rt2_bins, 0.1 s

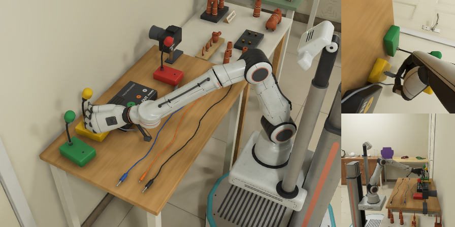R 719 351 93, 78 -46 -41, 50 86 -2, 0, tips 25 55 155, 27 76 158, 9 62 105, -14 57 94, -30 55 84. Base. Camera -146 1281 1266, 35 -64 -69, -88 -48 0

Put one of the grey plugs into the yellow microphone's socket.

0 128 128 127 128 128 128 255 128 128 128 128 128 128 128 128 128 128 128 128 128 128 128 128 128 128
